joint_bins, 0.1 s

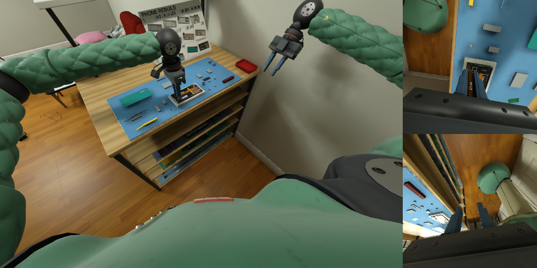R joints 62 78 -54 111 -63 95 -80, 614 -455 157, -20 46 -86, -91 -41 0, 34. L joints 85 28 -86 112 87 -93 -165, 659 -34 83, 0 0 -100, 93 36 0, 12. Torso joints 580. Base. Camera 130 -22 506, 54 -13 -83, -24 -97 0

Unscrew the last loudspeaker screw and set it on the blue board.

128 128 128 128 128 128 128 80 128 128 128 128 128 128 170 1 128 128 128 128
